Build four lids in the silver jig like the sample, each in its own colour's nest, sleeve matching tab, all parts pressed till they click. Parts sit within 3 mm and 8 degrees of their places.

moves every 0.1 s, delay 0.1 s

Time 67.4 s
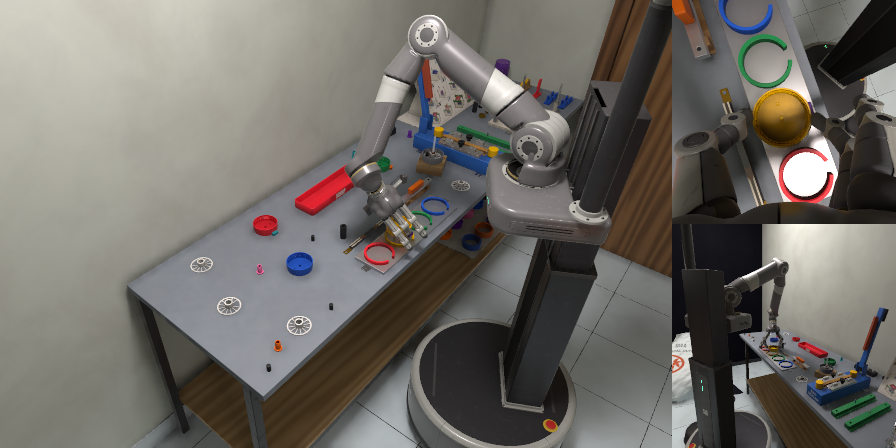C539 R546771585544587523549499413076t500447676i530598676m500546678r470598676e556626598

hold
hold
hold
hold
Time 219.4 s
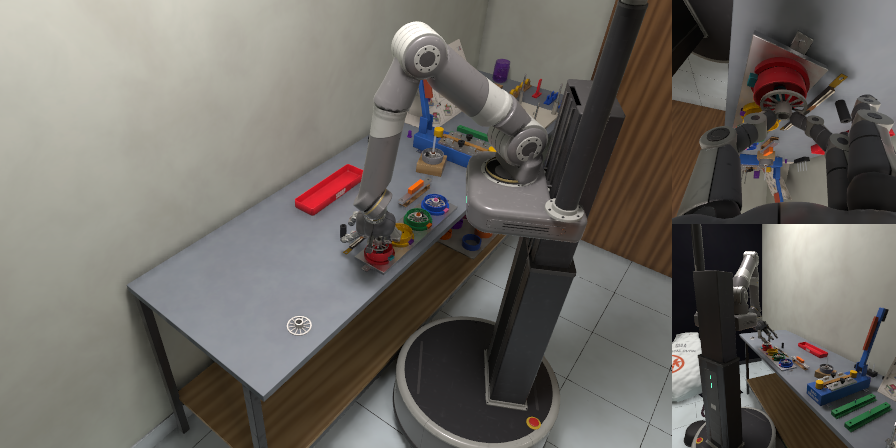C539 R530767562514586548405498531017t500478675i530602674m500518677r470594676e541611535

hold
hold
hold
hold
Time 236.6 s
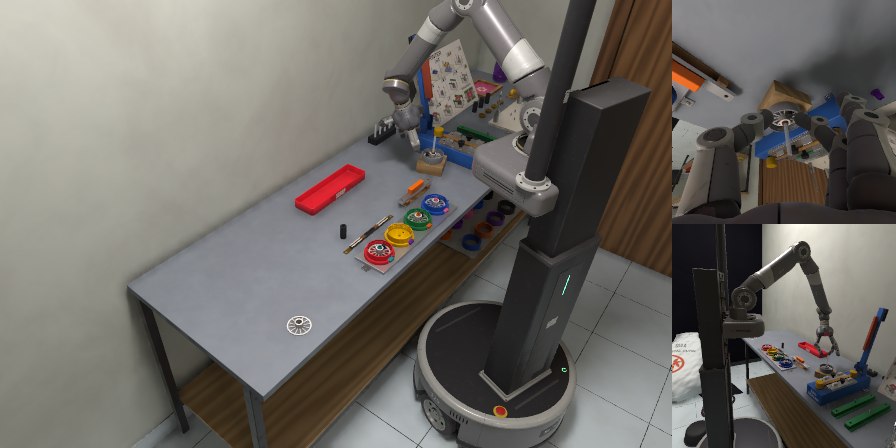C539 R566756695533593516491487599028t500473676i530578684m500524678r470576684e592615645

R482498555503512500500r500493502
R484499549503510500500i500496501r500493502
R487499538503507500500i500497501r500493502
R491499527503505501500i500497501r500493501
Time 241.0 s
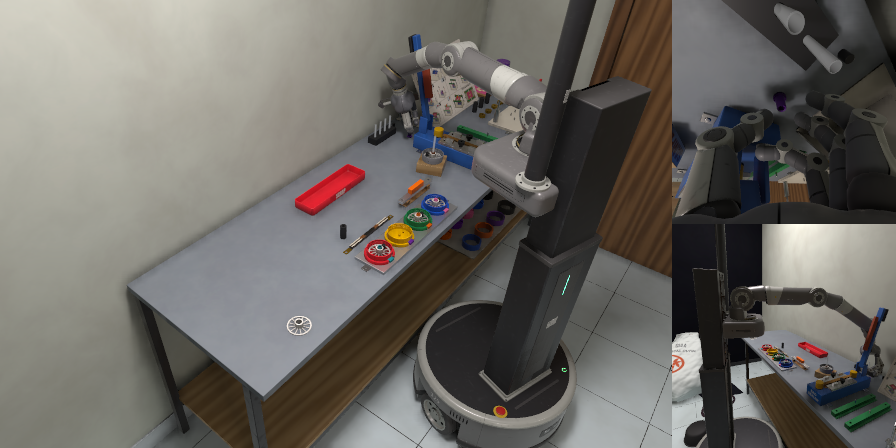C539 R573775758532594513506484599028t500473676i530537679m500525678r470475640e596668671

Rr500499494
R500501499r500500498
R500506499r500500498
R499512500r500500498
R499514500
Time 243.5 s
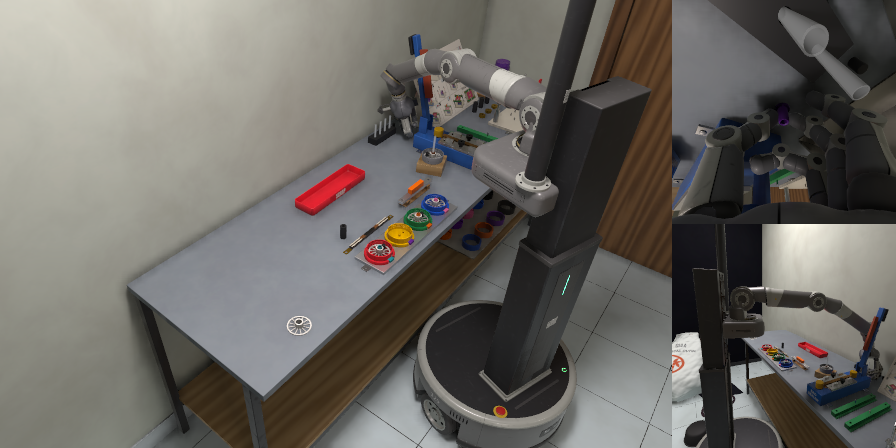C539 R573781758532594513506484599012t500481677i530537679m500516675r470475626e596674671

Rt500509497
R500498500t500509496
R500495500
R500492500
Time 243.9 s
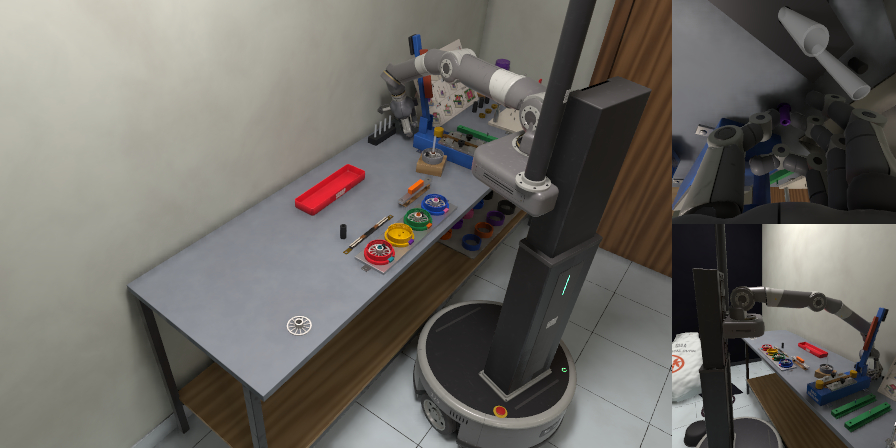C539 R573781758532594513506484599011t500484677i530537679m500518676r470475626e596674671

R500491499
R498490497500503500500
R495489494499505499500
R493488492499506499500
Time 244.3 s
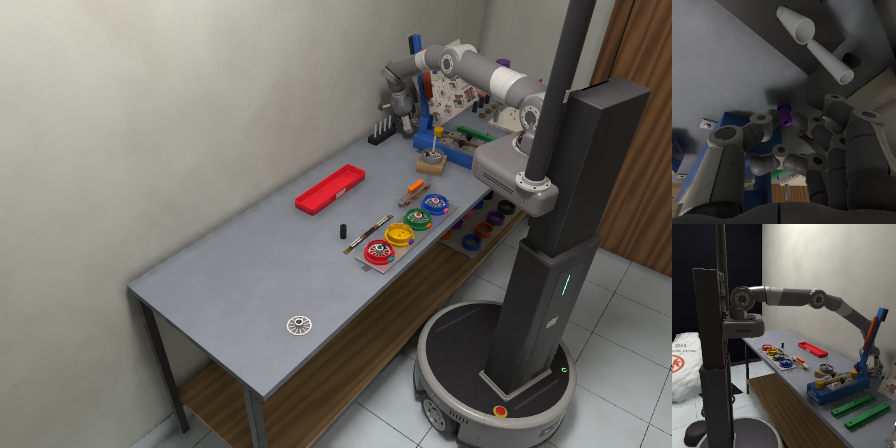C539 R572776757532594512509484598011t500485676i530537679m500519676r470475626e595670670

R492487489499506499500e496494498
R492485486499506499500e497487497
R491486482499505499500e497480495
R489486477499504500500e493474494
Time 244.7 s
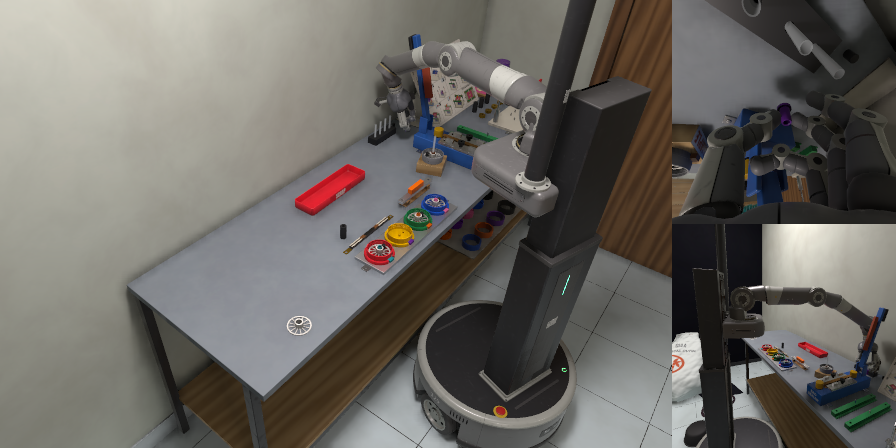C539 R569770751535593508517485597011t500485676i530537679m500519676r470475626e593664669

R487488473499503500500e494471491
R486491467500500500500
R484495463500497500500
R481499457500493500500
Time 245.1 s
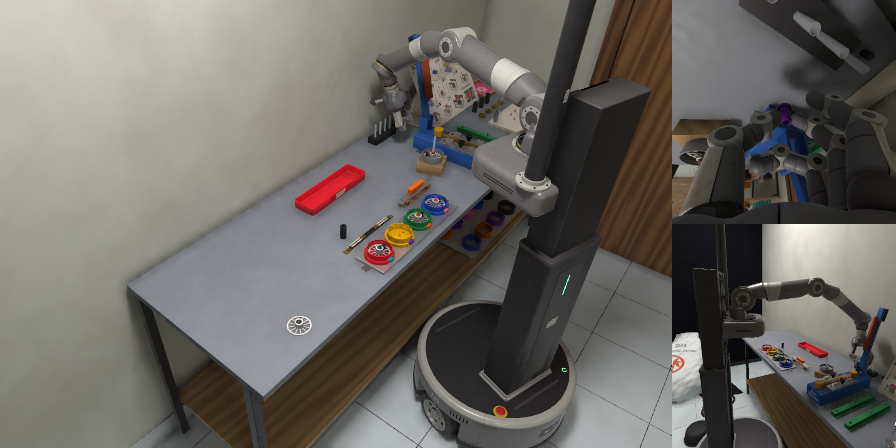C539 R563766738534594508519485597011t500485676i530537679m500519676r470475626e590649664

R479504454501491500500
R478507452501490501500
R479509452500489501500
R480512453500490501500
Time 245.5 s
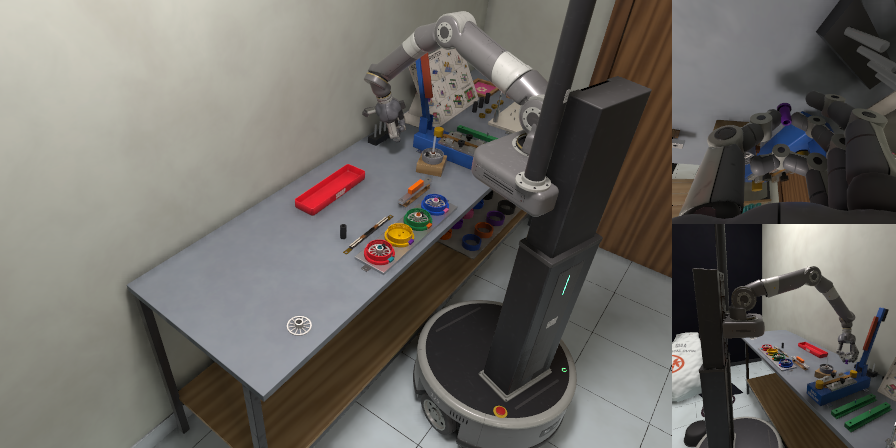C539 R554768717532594514505484599011t500485676i530537679m500519676r470475626e584638655

R480515453500492500500
R481516455500495500500e485498485
R483516458499496500500
R488513467499497500500
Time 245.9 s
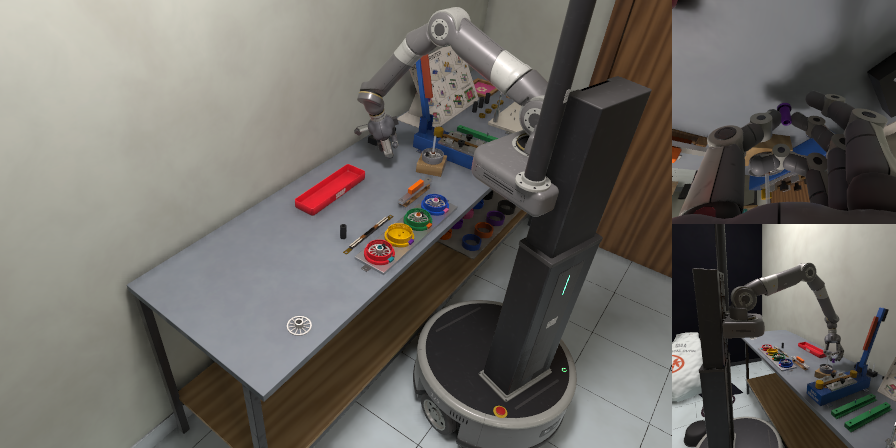C539 R545775697530594518494483598011t500485676i530537679m500519676r470475626e577636647

R492510477
R496509488
R500509497
R501507500
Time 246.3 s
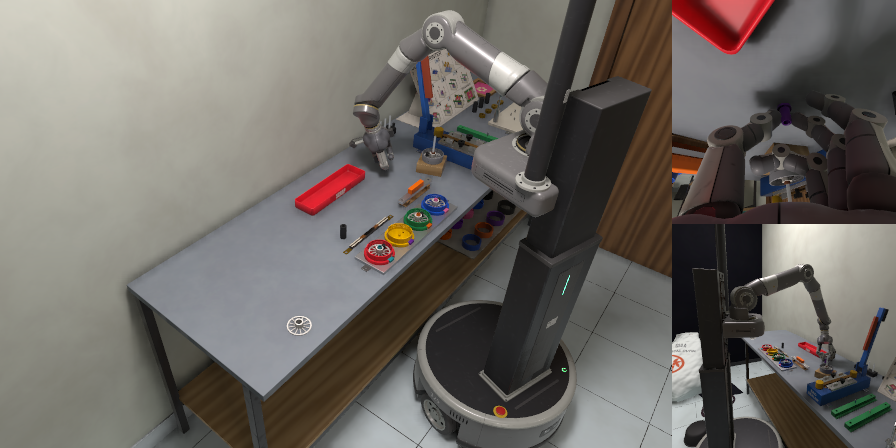C539 R542780688530594518492484598011t500485676i530537679m500519676r470475626e574638645

R500504500
hold
hold
hold
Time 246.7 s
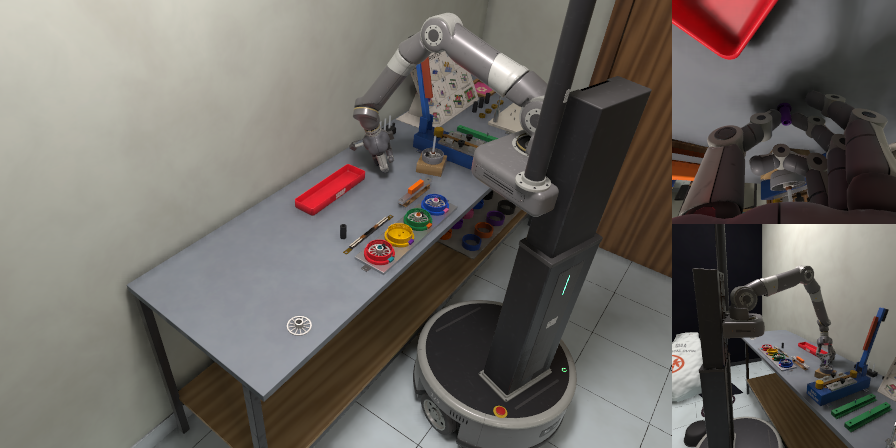C539 R542781688530594518492484598011t500485676i530537679m500519676r470475626e574638645

Rt500497499m500502499
R500500500
hold
Rt500497499m500502499
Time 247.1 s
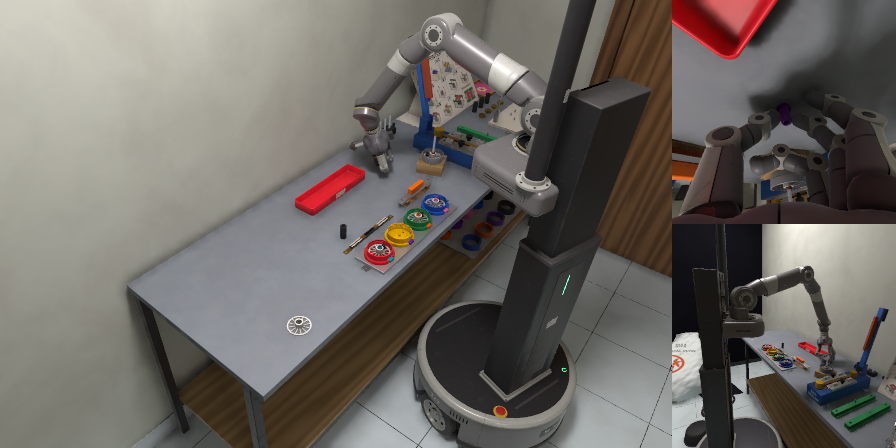C539 R542781688530594518492484598015t500482675i530537679m500521675r470475626e574638645

Rt500497499m500503500
Rt500496500m500505501
Rt500495501m500505502
Rt500494501m500503501
Rt500494501m500502501
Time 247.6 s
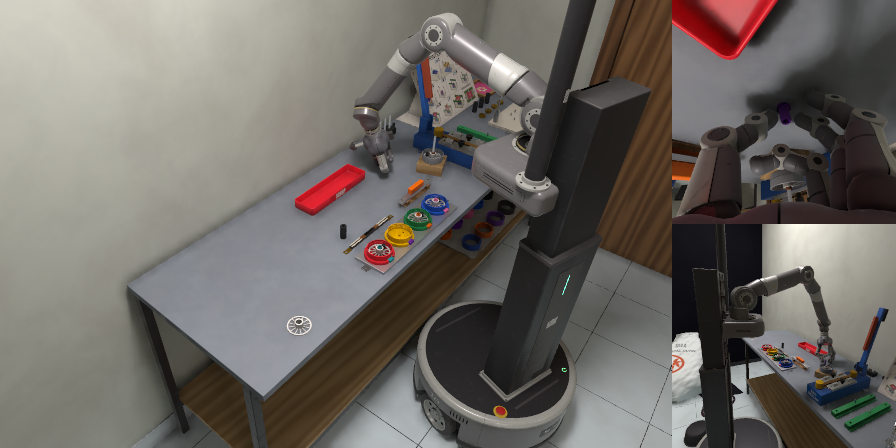C539 R542781688530594518492484598024t500478675i530537679m500526676r470475626e574638645

Rt500494501
Rt500494501m500501501
Rm500501501
R500499500t500497500m500502501
R500493500
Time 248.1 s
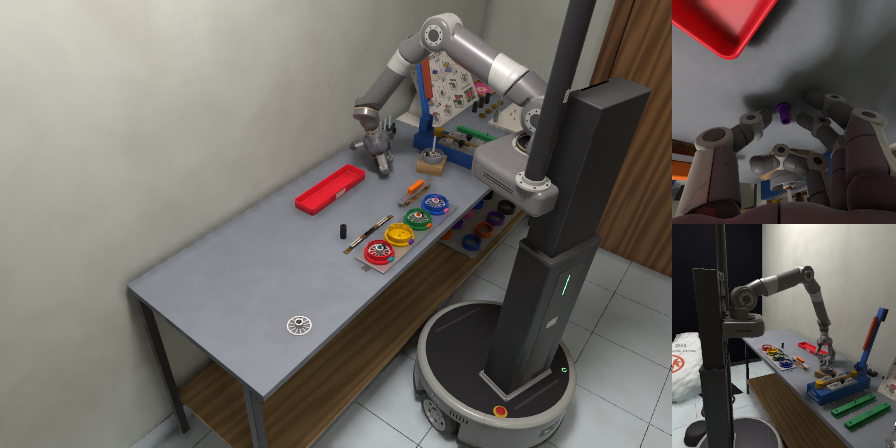C539 R542781688530594518492484598034t500471676i530537679m500527677r470475626e574638645

R500485500500499501500
R501477500499497505500
R503473500497496509500
R503474501496496512500
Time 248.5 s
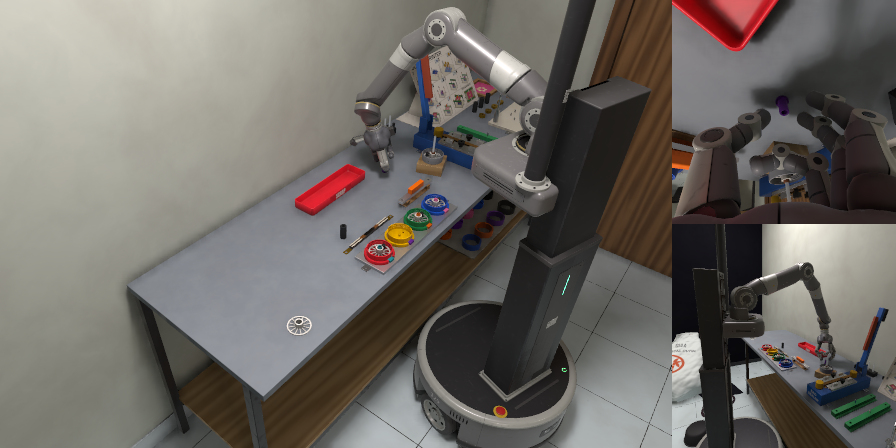C539 R542774688524595517490485598036t500470676i530537679m500528678r470475626e580628645

R502479501496496511500
R501488500498497507500
R500496500
hold
